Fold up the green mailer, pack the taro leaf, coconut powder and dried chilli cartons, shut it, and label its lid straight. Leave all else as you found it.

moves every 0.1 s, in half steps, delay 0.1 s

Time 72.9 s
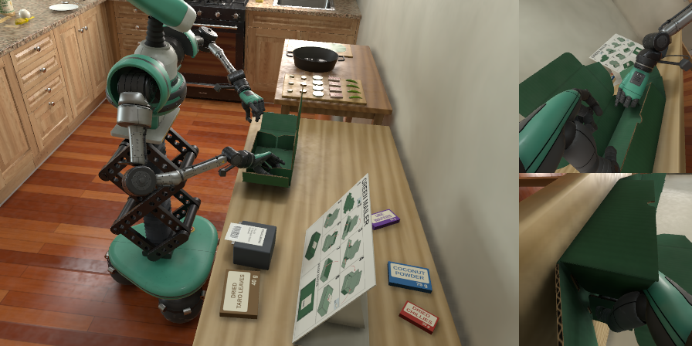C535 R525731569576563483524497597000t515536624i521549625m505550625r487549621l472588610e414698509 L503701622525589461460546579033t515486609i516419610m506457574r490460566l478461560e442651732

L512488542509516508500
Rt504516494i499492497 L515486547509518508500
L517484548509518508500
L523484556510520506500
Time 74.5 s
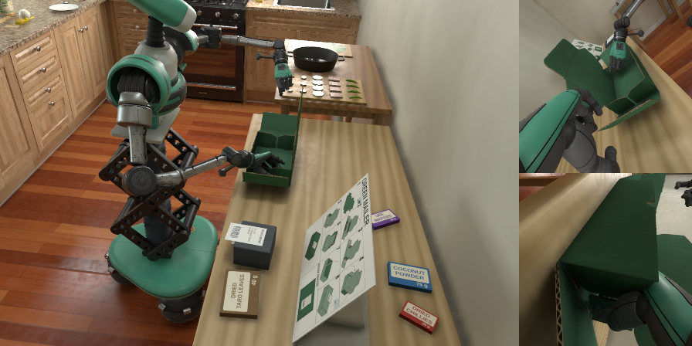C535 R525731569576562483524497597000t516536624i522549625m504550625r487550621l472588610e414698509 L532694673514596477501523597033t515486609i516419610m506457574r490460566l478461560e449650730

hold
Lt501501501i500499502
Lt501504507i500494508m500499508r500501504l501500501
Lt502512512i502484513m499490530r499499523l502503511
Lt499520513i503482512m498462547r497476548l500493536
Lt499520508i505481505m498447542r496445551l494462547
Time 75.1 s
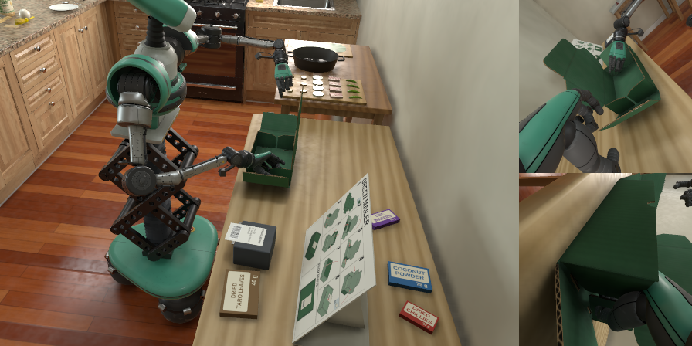C535 R525731569576562483524497597000t516536624i522549625m504550625r487550621l472588610e414698509 L532694673514596477501523597048t516494619i516407622m505454593r490462580l480463566e449650730

Lt500514502i504493501m499452521r498435531l491435531
Lt500506499i503498500m500476504r500459509l493442508
Lt500503499i501499500m500485499r501484499l498468494
Rt506516494i499493497 Lm500491500r500493499l500490495
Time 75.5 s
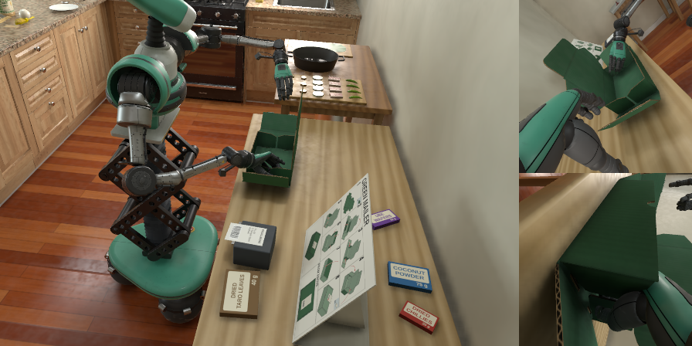C535 R525731569576562483524497597000t516536624i522549625m504550625r487550621l472588610e414698509 L532694673514596477501523597096t516511623i521396625m504403625r487401623l472406607e449650730

Lr500494499l500496498
hold
hold
R498518499496500499500 L519536508496504499500t500496502i500501501m500501500r500501500l500501501e519510490
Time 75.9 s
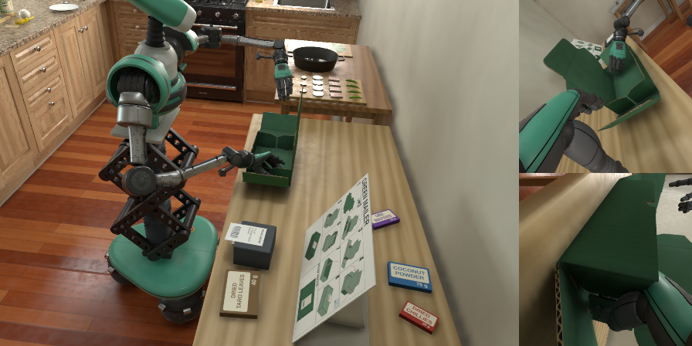C535 R525731569576562483524498597000t516536624i522550625m504550625r487550621l472588610e414698509 L532694673514596477501523597096t515512623i521394624m504394625r487394622l472396602e449650730

R497522500493500499500t506525489i498488495m500493496r501497499 L535576517493510496500t500490502i500507502m500507500r500507500l501506503e535528477
R499524502493500499500t508536481i497482491m501490494r501496498l501501500 L531598513485512496500t500490501i500512501m500512500r500512500l501509504e536542473
R499526502493500499500t504537480i496479490m501491495 L516602500480512493500t500488501i500513501m500512500r500512500
Ri496478489m500491495 L507592485478510492500t500495501i500502500m500499500r500504500l500503501
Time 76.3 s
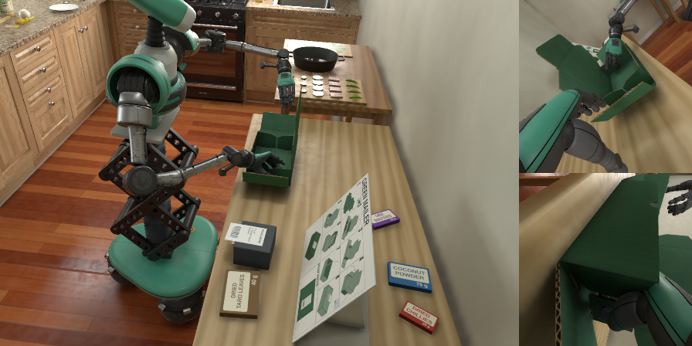C535 R525732569576562481524501597000t516537624i523550625m505549624r488549621l472588610e415698509 L536707675514594471507529596090t515506624i521401626m504400625r488400622l472401605e454655726

Rt504537480 L503574471481510492500t500486502i500505501m500501500r500502500l500502501
Rl500499500 L500542453485510493500t500504499i500502500m500504500r500503500l500503502
L498512441491510495500t500501498i500503500m500504500r500503500
L496490436494508495500t500506498i500501499m500504500l500502501
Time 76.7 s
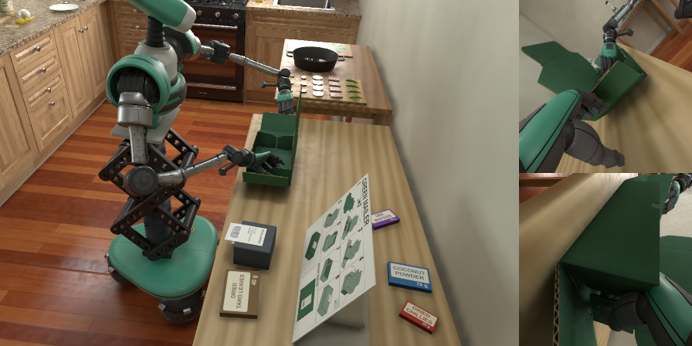C535 R525732570575563480524502597000t515538624i521550625m503549624r488548620l472588610e415698509 L536723667516588455517543589073t515496626i521409626m504407625r488408622l472406607e459666719

Rl500499500 L495482438494506495500t500500499e503496500
L494472442497502495500t500496500i500501500
L494462445498500493500t501479500i500510500m500506499
Rl500499500 L494458445499500492500t502468497i500516500m500509499
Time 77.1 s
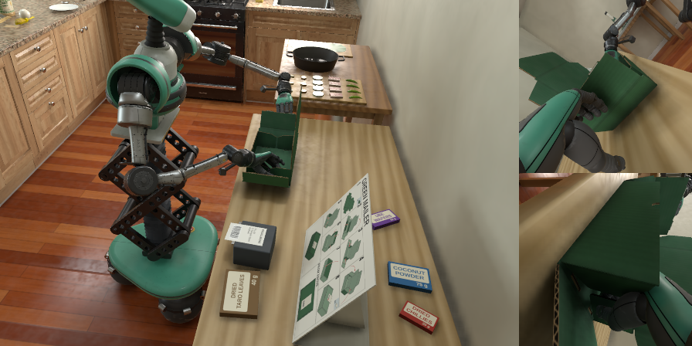C535 R525732570575563480524502597000t515538624i521550625m503549624r488548620l472587610e415699509 L535719656518586452521545587074t515498625i521410625m504409626r488408622l473409608e459665720

L494464445499500492500t500504500i500498500m500498500
L494474440499500492500
L492486435501500493500t499511501i500499500m500502501r500510500l500506501
L490500434505498494500t500504499i500498499m500502500r500505500l500502501
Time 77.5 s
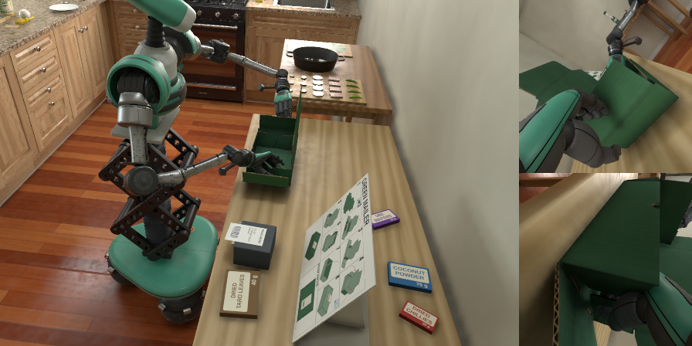C535 R525732570575563480524502597000t515538624i521550625m503549624r488548620l472586610e415699509 L534711642524584451525543587065t515492625i521414626m504410625r488409622l473409609e458664720

L491516437511496496500t500502499m500502500r500501500l500502500
L491534445521492494500t500499500i500498500m500502500r500501500l499500499e515492492
L492544457527490489500t500496500i500502500m500503500l499500499
L492544472531490485500t500487499i500506500m500505499l499499499
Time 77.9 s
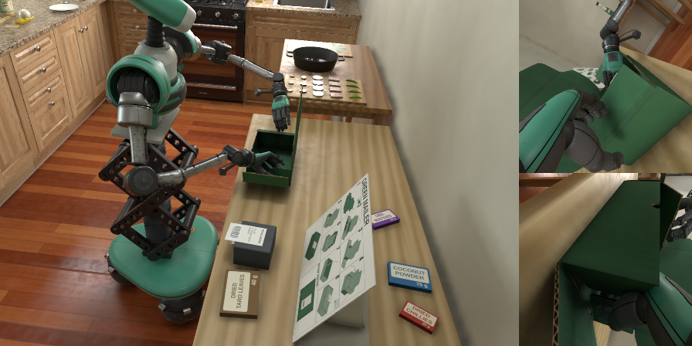C535 R525732570575563480524502597000t515538624i521550625m503549624r488548620l472586610e415698509 L531715630530588462523532592061t515492625i520417625m504415626r488414622l473416611e461663719

L494542485531492485500t501481498i500513499m500506499r500505500l499501498
L498528490524492487500t501476496i500516498m500507499r500509500l499505498
L499518492519492490500t500504500i501499500m500502500r500504500l501506499
L500514494518492491500t499512501i501493501m500499501l500498499
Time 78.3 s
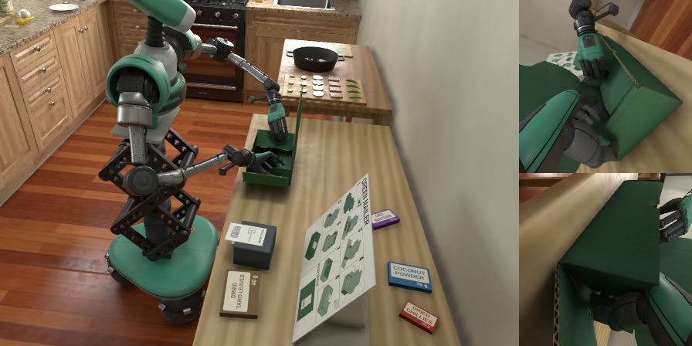C535 R525732570575563480524502597000t515538624i521550625m503549624r488548620l472586610e415698509 L530722627541589482519511598033t515473623i520428624m504422625r488421622l473421610e463660718

L498516493515492492500t500512502i501493502m500501501r500501500l500499500
L500518497509494489500t500504501i501498501
L502520501503498490500t500497500i501499500r500503500
L502524504499500492500t500497500i500501500r500505500l500505500
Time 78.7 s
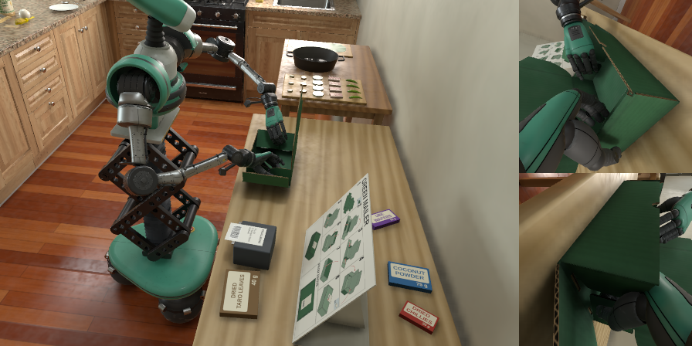C535 R525732569575563480524502597000t515538624i521550625m503549624r488549620l472586610e415698509 L530725626548587491515502599048t515485625i521420626m504423625r488422622l473420609e463660718

L502524504499500492500t500492499i500505499m500501499
L502522504499500492500
L503520503499500492500t500493499i500505499m500502499r500502500l500502500
L503518505501500493500i500504500m500502500r500502500l500502500
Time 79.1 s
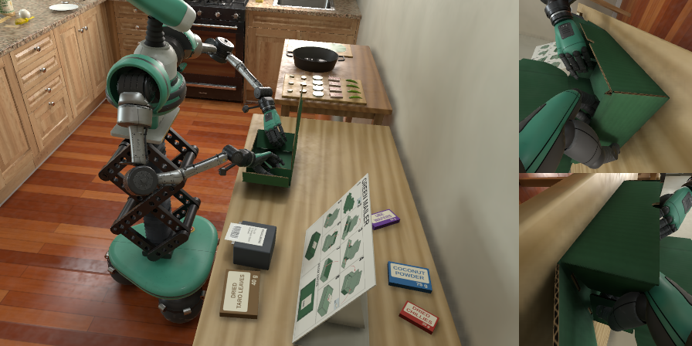C535 R525732570575563480524502597000t515538624i521550625m503549624r488548620l472586610e415698509 L530729627554584490515502599039t515478624i521423625m504424625r488427622l473425609e462661719

L503514505500500494500t500497499m500502500r500502500l500502500
L503510505500500494500t500498500i500504500m500502500r500502500l500502500
L503510505t500496500i500504500m500503500r500502500l500502500
L504508508501500498500t500496500i500505500m500503500r500502500l500502500
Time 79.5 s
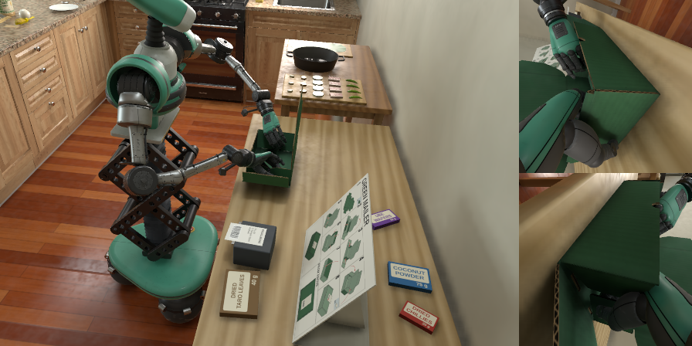C535 R525732570575563480524502597000t515538624i521550625m503549624r488548620l472586610e415698509 L530731628558581490515502599033t515474623i520425625m504427625r488429622l472427609e461662719

L504508511t500495499i500506500m500503500r500502500l500502500
L506508515t500494499i501508499m500504500r500503500l500503500
L507508516t501493499i501509499
L506506515t501494499i500510499m500505499
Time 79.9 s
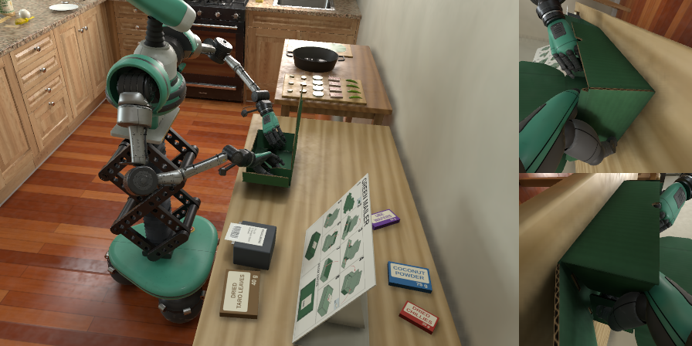C535 R525732569575563480524502597000t515538624i521550625m503549624r488549620l472586610e415698509 L530731629558581489516502599027t515468623i521425625m504428625r488432622l472430609e460662720

L507506514t501495499r500503499
Lt500495498i500511498m500506498
Li500512497r500504499
Lt500495498m500507498
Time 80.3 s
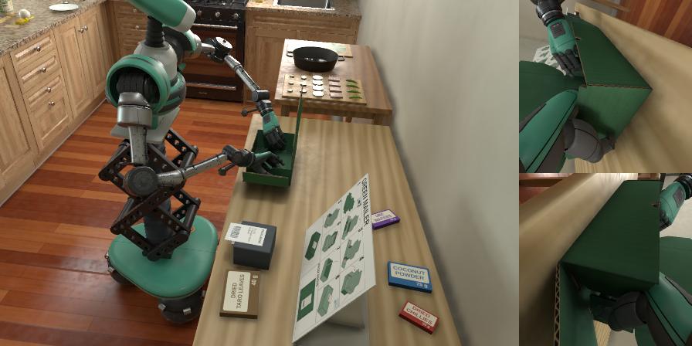C535 R525732569575563480524502597000t515538624i521550625m503549624r488549620l472586610e415698509 L530731630558581489516502599023t516465622i520426626m504428625r488432622l472431609e460662720

Lt501492497i500514497m500509498l500503500
Lt501491497
L505502510t501490497i500514497r500504499l500502500
Lt501489497
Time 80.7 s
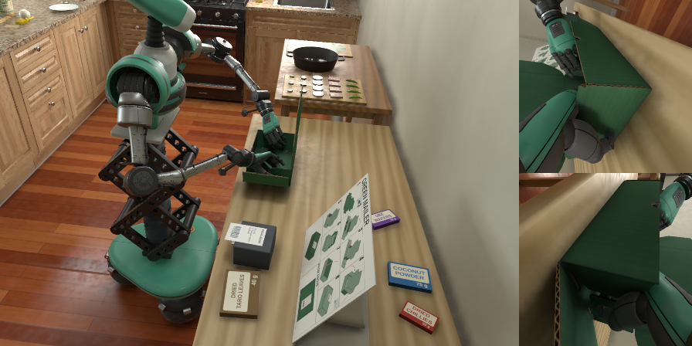C535 R525732569575563480524502597000t515538624i521550625m503549624r488549620l472586610e415698509 L530732630558581490516501599020t515464621i521428625m504430625r487433622l472433609e460662720

R498526499 Lt502488496i500515497m500508498l500501500
R500532497 L507502511t502487496m500509498r500504499
R500538497 L507502514t502486494i499516496m500510497
L507502516t502485494i499517496l500501500
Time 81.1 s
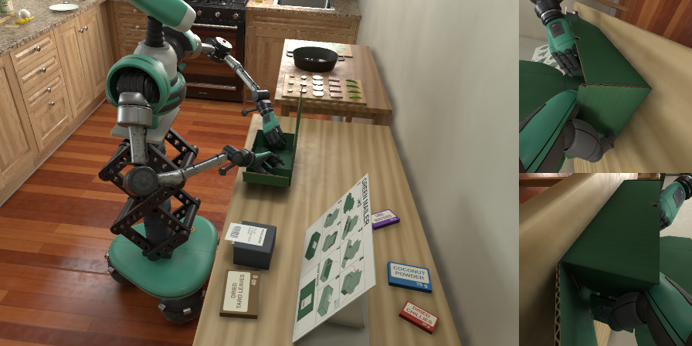C535 R525732570575563480524502597000t514538624i521550625m503549624r488549620l472586610e415698510 L530732630558581490516501599017t515462622i521429625m504431626r487433622l472434609e460662720

L509502518t502484493i499519495m500511496r501505499l500502500
L510500519t502484493m501512496
L509500518t503482493i499519495
Lt503482492i499519494m500512496r500506498
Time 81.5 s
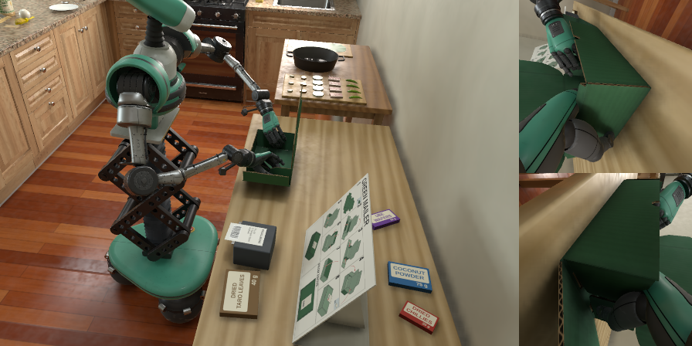C535 R525732570575563480524502597000t514538624i521549625m503549624r488549621l472586610e416699510 L530732632557581491515501599015t515461621i521430626m504432625r488434622l472436609e459661721

Lt503481492i499520494
Lt503480491i500521493m500513495l500501500
Lt503479490i500522493m501514495
Lt504478490
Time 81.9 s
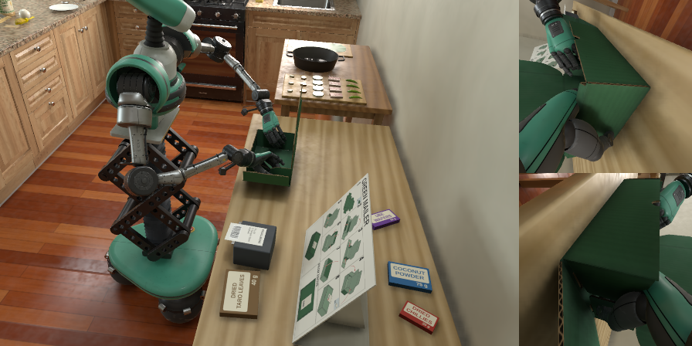C535 R525732570575563480524502597000t514538624i521549625m503549624r488549621l472586610e416699510 L530732632557581491515500599014t515460621i521431626m504432625r487434622l472437609e459661721

L508500512t504477489i499523492m500514495r501506498
L507500514
L507500516t504475488i498524492m500515495l500501500
hold
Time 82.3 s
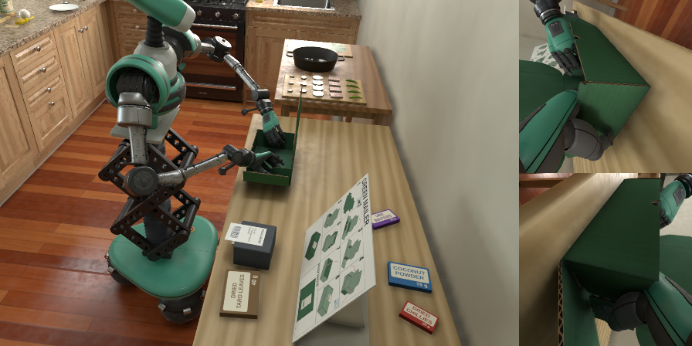C535 R525732570575563480524502597000t514538624i521549625m503549624r488549621l472586610e416699510 L530732632557581491515500599012t516460621i522432626m504433626r488435621l472437609e459661721

L507502514t504474487i498525491m501516494r500506498l500502500
L507502511r500506498l501503499
hold
hold
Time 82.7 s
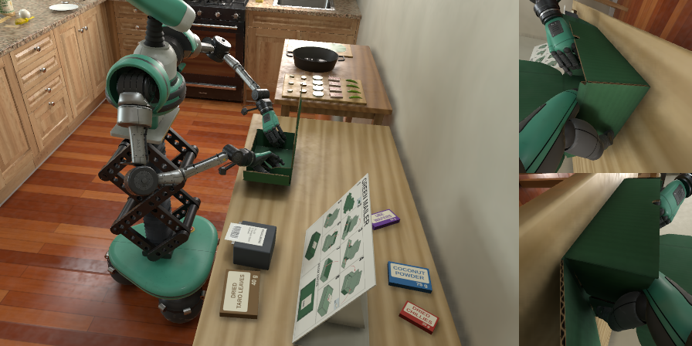C535 R525732570575563480524502597000t514537624i521549625m503549624r488550621l472586610e416699510 L530732633557581491515500599011t515459621i521433626m505434626r488435621l472438609e459661721

L505502512
hold
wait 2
L507502514
hold
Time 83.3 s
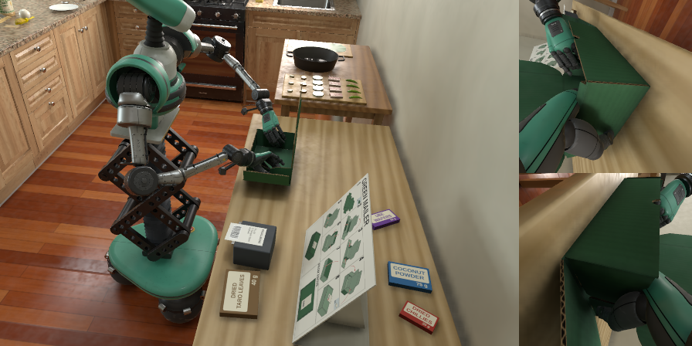C535 R525732570575563480524502597000t514537624i521549625m503549624r488550621l472586610e416699510 L529732633557582491515500599010t516459621i521433626m505434626r488435621l472438609e459661721

Lt504473485m500514495r500504499
hold
hold
L507502511495502490500
L505504510494502485500
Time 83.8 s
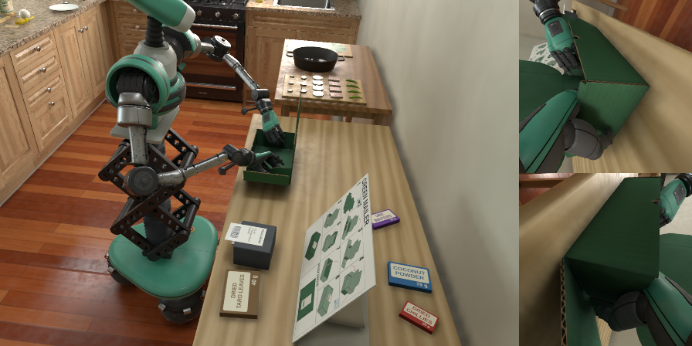C535 R525732570575563480524502597000t514537624i521549625m503549624r488550621l472586610e416699510 L529732633558581492515500599010t516458621i522433626m505434626r487435621l472438609e458661722

L504506511494502482500
L502508510493502481500
L501510508492502478500t503472484i498524491m500515494r501505499
L501512508494504476500
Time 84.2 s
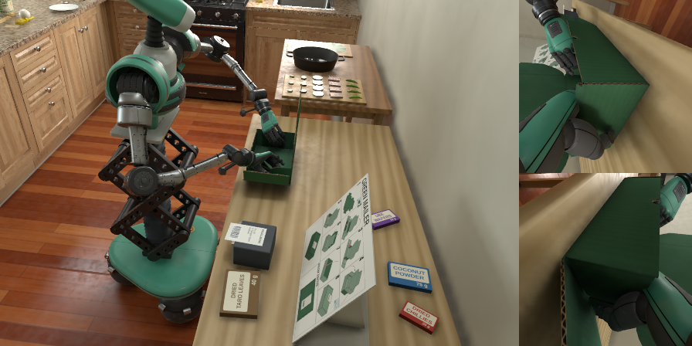C535 R525732570575563480524502597000t514537624i521549625m503549624r488550621l472586610e416699510 L530731633563577491514500599010t518459622i522434626m505435626r487436621l473439609e457661722

L501514508494506479500
hold
L502516510496504483500t501470483r500504499
hold
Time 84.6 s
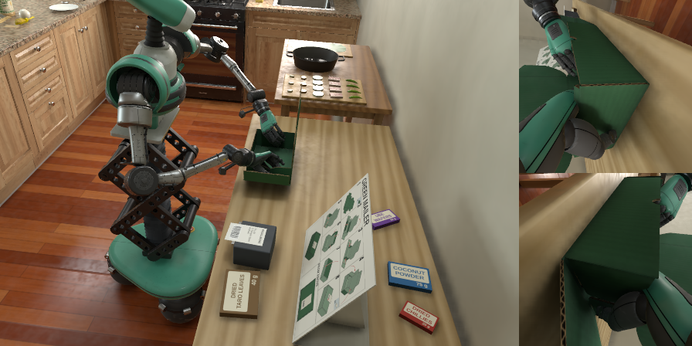C535 R525732570575563480524502597000t514537624i521549625m503549624r488550621l472586610e416699510 L529731633566575491514500599008t520460622i521437625m505437626r488438621l473440609e456662723

hold
L502518510t500472486i499519493
L502520507t499479491i500515495m499509496r500503499
L503522505t498486495i500511497m499507497r500502499
L503524505t497490496i500509498m499505498r500501500l500499500
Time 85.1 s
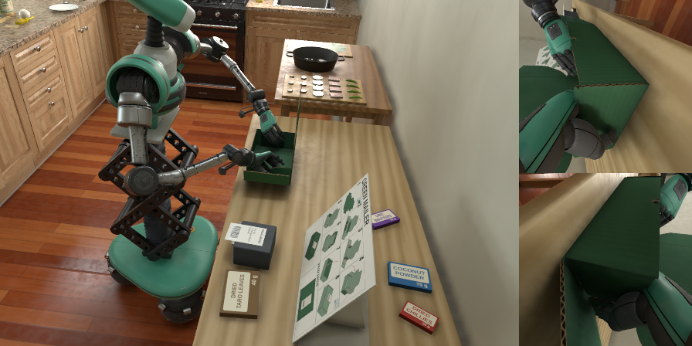C535 R525732570575563480524503597000t514537624i521549625m503549624r488550621l472586610e416699510 L529731633566574491514500599009t519461623i521437625m504438626r488439621l473440609e456662723

Lt497492497i499507498
Lt497493497i500505498m500503498
Lt497494498l499499501
Lt497495499i500504499m501502499
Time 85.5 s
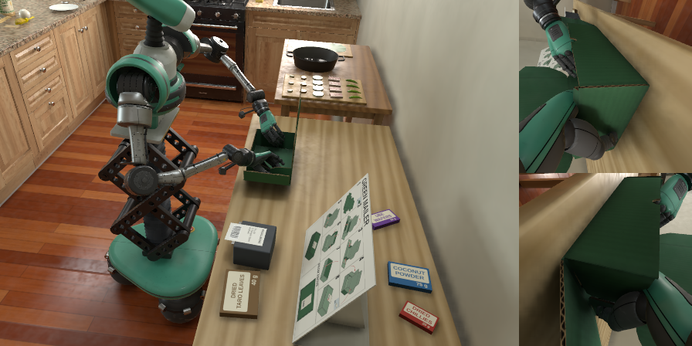C535 R525732570575563480524503597000t514537624i521549625m503549624r488550621l472586610e416699510 L529730632567574489515501599011t519464623i521438625m504439625r488439621l473439609e456662723

Lt497492498i499505499m501503499r500501500
L504522508t499480492i499511496m500506498r500502499l500502500
L504516508t501468484i499518493m500510496r500504499l500503499
L504512508t501466482i499519492m500510496r500504498
L502508507t501466482i499519493m501510496l500502499
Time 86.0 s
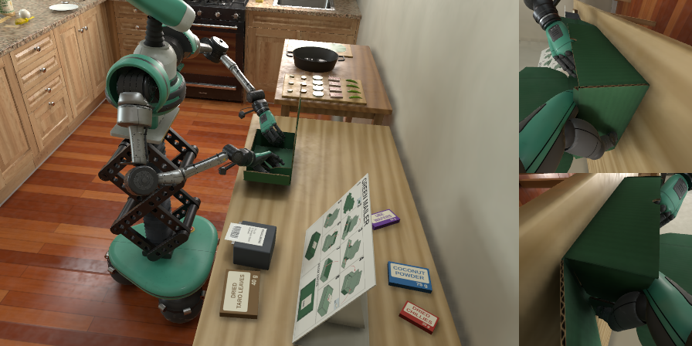C535 R525732570575563480524503597000t514537624i521549625m503549624r488550621l472586610e416699510 L529730632567574489515501599008t519463623i521440625m504440625r488441621l472440609e456662723

Li499518493m501510496r500504499
Lr500503499
Li499518492
Lm500510495r501504499
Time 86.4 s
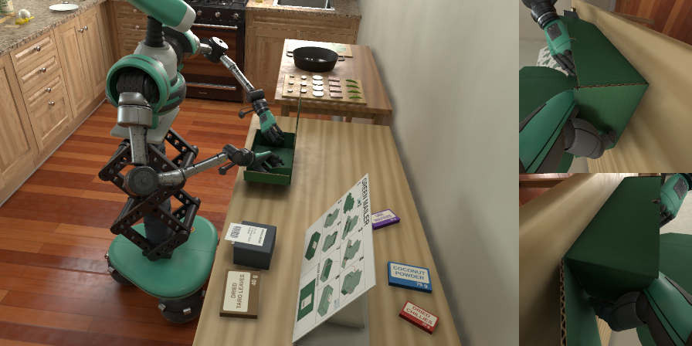C535 R525732570575563480524503597000t514537624i521549625m503550624r488550621l472586610e416699510 L529730633567573491514499599005t519461623i521441625m505441625r487441621l472442608e455663723

hold
L502514504
L503518505
L502524507
L502528507
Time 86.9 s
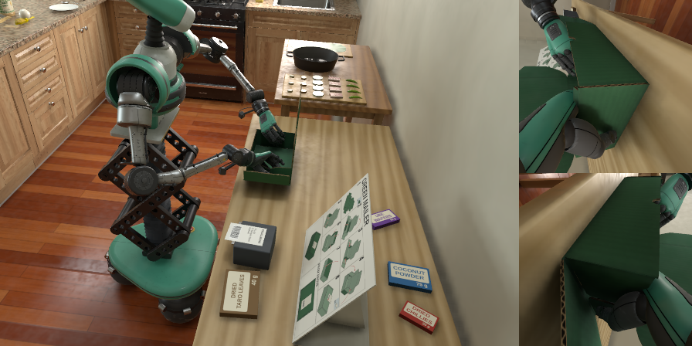C535 R525732570575563480524503597000t514537624i521549625m503550624r488550621l472586610e416699510 L529730633568573491514500599004t519461623i522442625m505441625r488442621l472442608e455663723

L502534507
L502538507
hold
L504538508
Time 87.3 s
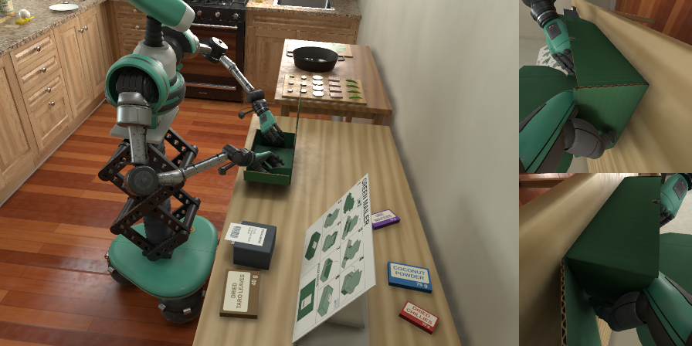C535 R525732570575563480524503597000t514537624i521549625m503550624r488550621l472586610e416699510 L529731633567574491513500599003t519461623i522443624m504442624r488442621l472442608e455663723

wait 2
Lt501470484i498514493m500508496
Lt500477489i499510495m500505497r500502499
L503540505t499485494i499506498m500503499r500501500l500499501
Lt498489496i500504499m500502499
Lt498492497i500502499m500501499r499500500
Lt498494498i500501500m500501500l500501500
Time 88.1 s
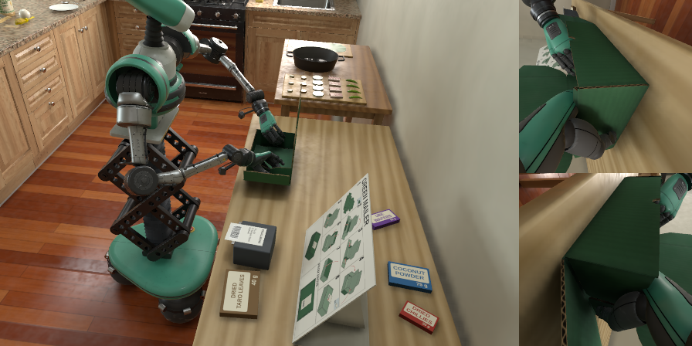C535 R525732570575563480524503597000t514537624i521549625m503550624r488550621l472586610e416699510 L529731633567574491513500599005t518462623i521442624m504442625r488442621l472441609e455663722

Lt498495499
Lt498496499i500499500m500500501
hold
Lt499496499
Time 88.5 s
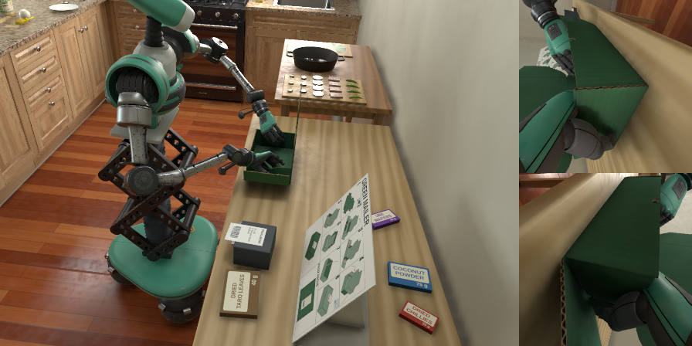C535 R525732570575563480524503597000t514537624i521549625m503550624r488550621l472586610e416699510 L529731632567574490514501599008t517465624i521442624m504442625r487442621l472442609e456663722

L505538510t499496499m500499499
Lt499497499
L505540507i500499501m500499500
Lr501499500
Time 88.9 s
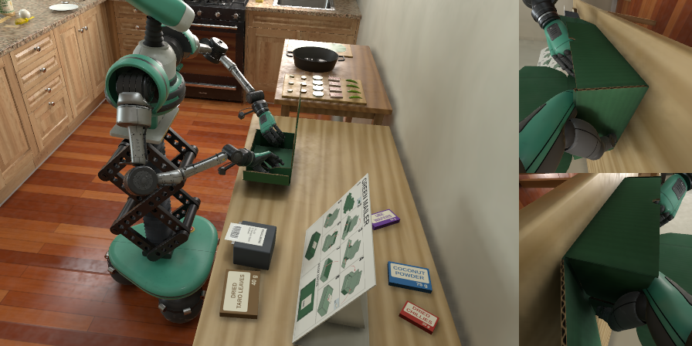C535 R524732570575563480524503597000t514537624i521549625m503550624r488550621l472586610e416699510 L529731632567573490514501599009t516466624i521441624m504441624r487442621l472442609e456663722

L505540507
hold
hold
Lr500499500
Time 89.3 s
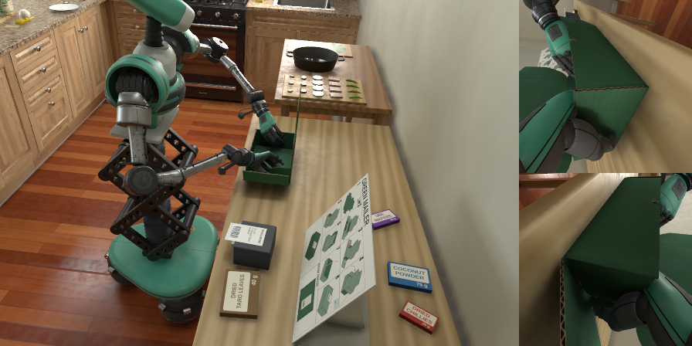C535 R524732570575563480524502597000t514537624i521549625m503549624r488550621l472586610e416699510 L529731632567574489515501599011t516467624i521441625m504441625r488441621l472442609e456663722

hold
hold
hold
Lr500499500
hold
hold
hold
Lr500499500
hold
hold
hold
Lr500499500
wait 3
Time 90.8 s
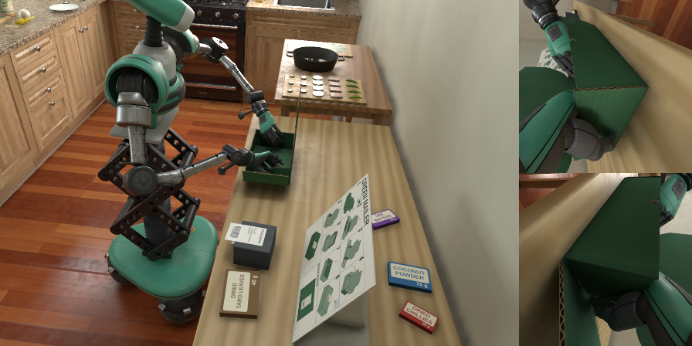C535 R524732570575563480524502597000t514537624i521549625m503549624r488550621l472586610e415699510 L528731631567574489515501599011t516466624i521441625m504441625r488437621l472442609e456663722

Lr500499500
hold
hold
hold
Lr500499500
hold
hold
hold
Lr500499500
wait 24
R505526494t506534482i498481490m502491496r500497499l500499500 L508538506503502487500t500494499m500501500
R505518494t504524490i499487494m501494497r500498499 L509536505507502485500t500490497i500503499m500502499
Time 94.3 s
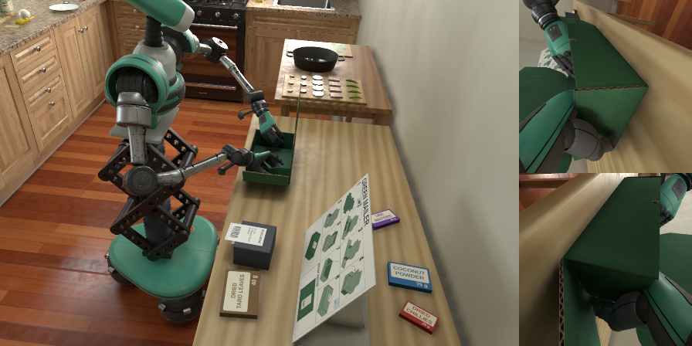C535 R524732570575563480524502597000t514537624i521549625m503549624r488550621l472586610e415699510 L528731631567574490515501599011t516466624i521441625m504441625r488435621l472442609e456663722

R507516495t501509497i500495498m500498499r500499500l500501500 L509534502510504485500t500489497l500501500
R507510495t499500500i499501500m499501500r500501500 L507532501510502485500t500488497i500504499m500502499
R506474492503496505500t499499500i500502500m499502500r500502500
R506430490507492516500t499501500i499501500m499501500r500501500 L507530504500502487500
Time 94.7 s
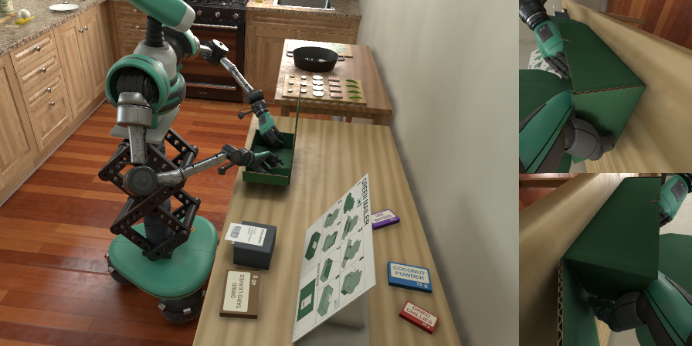C535 R524730569574565481523503597001t514534625i521550625m504551624r487551621l472586610e416697508 L528732631568573495515493599008t515466624i521444624m504443624r488435621l472442609e456666721

R506402490509488523500t500501499i500501500m499501500r500501500l501499500
R502400491511488527500t500498499i500503500m500503499r500503500l500503499 Ll500501500
R500402484512490529500t500492499i500513500m500513500r500512501l500508498
R496408473514490530500t500497500i500507500m501507500r500505500l501502500e538462480
